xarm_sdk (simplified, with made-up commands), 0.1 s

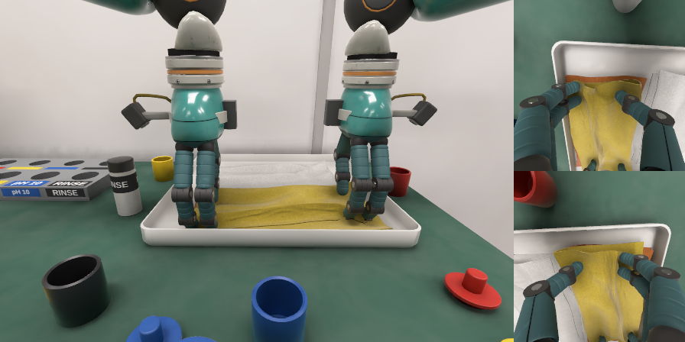R 509 -133 845, 3 -1 -100, -100 1 -3, 51, tips 0 -32 146, 12 37 146, -12 34 146. L 483 65 846, 4 0 -100, 100 -2 4, 49, tips 0 32 146, 12 -35 146, -12 -34 147. Base. Head 0 20. Camera 195 0 998, 94 0 -34, 0 -100 0
right.set_servo_cartesian([509.4, -132.6, 845.4, -178.2, -0.4, -90.7])
right.set_gripper_position(341)
right.move_thumb(0.0, -32.4, 145.5)
right.move_index(11.5, 36.5, 146.3)
right.move_middle(-11.5, 34.2, 146.1)
left.set_servo_cartesian([483.0, 64.5, 846.3, 177.8, 0.0, 88.9])
left.set_gripper_position(332)
left.move_thumb(0.0, 31.6, 145.7)
left.move_index(11.5, -35.2, 146.3)
left.move_middle(-11.5, -34.2, 146.8)
base.move(0.0, 0.0, 0.0)
head.move(-0.1, 20.1)

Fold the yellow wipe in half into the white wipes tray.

right.set_servo_cartesian([512.4, -133.6, 845.5, -178.1, -0.4, -90.7])
right.set_gripper_position(392)
right.move_thumb(0.0, -36.8, 145.5)
right.move_index(11.5, 41.9, 146.4)
right.move_middle(-11.5, 35.7, 146.2)
left.set_servo_cartesian([486.0, 64.5, 845.2, 177.7, 0.0, 88.8])
left.set_gripper_position(380)
left.move_thumb(0.0, 35.0, 145.7)
left.move_index(11.5, -38.6, 146.4)
left.move_middle(-11.5, -38.8, 146.8)
